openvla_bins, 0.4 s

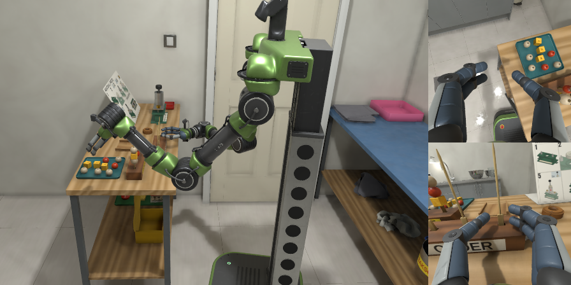R -274 -49 2050, -100 -1 -7, -6 -42 90, 32, tips 0 -26 146, 12 23 147, -12 24 147. L -473 22 1503, -58 65 49, 31 -39 87, 42, tips 0 30 145, 12 -29 147, -12 -29 147. Base. Camera 904, 4 -91 -42

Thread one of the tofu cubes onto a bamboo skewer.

162 95 157 127 161 115 65 128 128 128 128 128 128 128 128 128 128 128 128 128 128 128 85 128 128 128 128 128 128 128 128 128 128 128 128
